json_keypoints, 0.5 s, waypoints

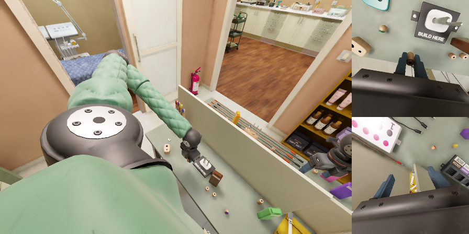R 716 -95 1082, 0 0 -100, 71 -71 0, 84. L 398 329 924, 0 0 -100, 0 -100 0, 19. Base. Head 53 46. Camera 111 68 1676, 41 55 -72, 80 -60 0
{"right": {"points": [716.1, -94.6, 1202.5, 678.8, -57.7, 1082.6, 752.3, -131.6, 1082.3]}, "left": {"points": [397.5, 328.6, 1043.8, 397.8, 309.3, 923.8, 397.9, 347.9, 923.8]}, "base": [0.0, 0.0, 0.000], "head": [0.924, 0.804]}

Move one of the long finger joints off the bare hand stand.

{"right": {"points": [717.2, -94.4, 1201.8, 679.9, -57.5, 1081.9, 753.3, -131.4, 1081.6]}, "left": {"points": [388.3, 332.4, 974.3, 388.5, 322.4, 854.3, 388.6, 342.6, 854.3]}, "base": [0.0, 0.0, 0.001], "head": [0.923, 0.802]}
